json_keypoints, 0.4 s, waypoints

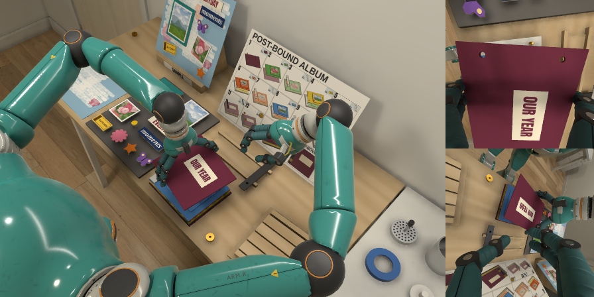R 523 -160 222, -27 60 -76, -23 72 65, 30, tips 0 -24 145, 12 23 146, -12 23 146. L 445 -2 99, 10 -8 -99, 96 -26 12, 126, tips 0 88 137, 12 -86 139, -12 -86 139. Base. Camera 46 -483 963, 46 41 -79, 67 -74 1
{"right": {"points": [555.1, -231.1, 313.1, 528.7, -177.6, 206.0, 517.3, -141.6, 238.3], "thumb": [0.0, -24.2, 145.0], "index": [11.5, 22.5, 146.4], "middle": [-11.5, 22.7, 146.3]}, "left": {"points": [432.3, 7.4, 217.5, 514.8, -20.6, 107.3, 374.7, 16.9, 89.7], "thumb": [0.0, 87.8, 136.9], "index": [11.5, -86.3, 138.5], "middle": [-11.5, -86.4, 138.5]}, "base": [0.0, 0.0, 0.000]}

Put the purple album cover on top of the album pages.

{"right": {"points": [563.3, -193.7, 320.1, 551.6, -171.2, 200.3, 545.1, -126.0, 219.6], "thumb": [0.0, -24.3, 144.9], "index": [11.5, 22.6, 146.3], "middle": [-11.5, 22.8, 146.3]}, "left": {"points": [436.0, 16.4, 181.0, 508.1, 8.0, 60.7, 362.7, 22.0, 61.3], "thumb": [0.0, 62.3, 146.9], "index": [11.5, -67.3, 146.5], "middle": [-11.5, -64.6, 147.4]}}
